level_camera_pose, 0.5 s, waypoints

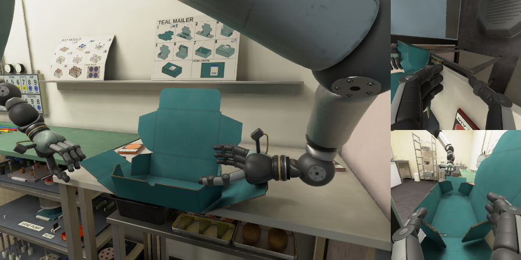R 47 218 558, -93 12 35, 34 -16 93, 116, tips 0 -67 145, 23 67 147, 0 66 147, -23 70 146. L -382 273 660, 67 71 -24, -67 71 23, 50, tips 0 34 145, 23 -33 147, 0 -33 147, -23 -33 147. Base. Camera 315, 0 21 98, 100 0 0
R512555389407512535534484593116t500500500i500500500m500500500r500500500 L404568415567571476433571523050t500500500i500500500m500500500r500500500 B500500500

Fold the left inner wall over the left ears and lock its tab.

R511556389407512535533485593116i500499500r500495501 L405568415567571477433571523050
